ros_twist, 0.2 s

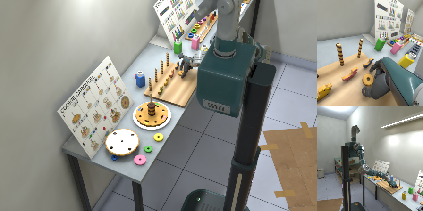R 389 -500 32, 32 16 -93, 45 -89 1, 34, tips 15 13 124, 15 81 125, 6 44 74, -10 41 66, -21 39 60. Base. Camera -202 1114 1530, 29 -63 -72, -92 -40 -2

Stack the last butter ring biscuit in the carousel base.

twist: {linear: {x: 0.000, y: 0.002, z: -0.003}, angular: {x: 0.00, y: 0.00, z: 0.00}}
gripper: {position: 0.034}
thumb: {thumb_x: 0.001, thumb_y: 0.005, thumb_z: 0.000}
index: {index_x: 0.000, index_y: -0.005, index_z: 0.000}
middle: {middle_x: 0.000, middle_y: 0.000, middle_z: 0.000}
ring: {ring_x: 0.000, ring_y: 0.000, ring_z: 0.000}
little: {little_x: 0.000, little_y: 0.000, little_z: 0.000}
cmd_vel: {linear: {x: 0.000, y: 0.000}, angular: {z: 0.00}}
